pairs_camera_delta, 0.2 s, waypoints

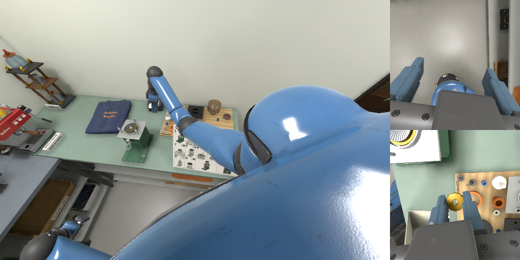R -247 -130 803, -22 65 73, 0 -75 66, 25. L -517 442 565, -32 44 84, 37 -76 54, 94. Base. Head -38 55. Camera 1636, 0 -57 -82

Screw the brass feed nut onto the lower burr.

R: position x=-45 y=+23 z=-19 rotation rx=+0.5 ry=-6.3 rz=-2.9 grip=-8 | L: position x=+0 y=+0 z=+0 | base forward=+0 left=+0 turn_left=+0.0
